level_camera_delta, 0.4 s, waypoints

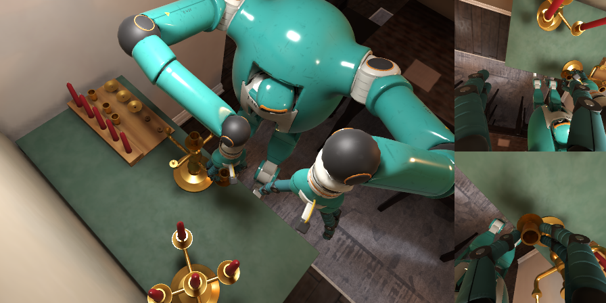R 72 814 363, -1 100 0, -98 -1 -19, 30, tips 0 -24 146, 12 23 147, -12 24 147. L 195 572 182, 0 100 0, -85 0 52, 126, tips 0 75 145, 12 -74 147, -12 -74 147. Base. Camera 1014, 9 88 47, 100 -10 0

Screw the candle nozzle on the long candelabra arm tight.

R499500502501400500499t500501500i500500500m500499500 L500500500 B500500500
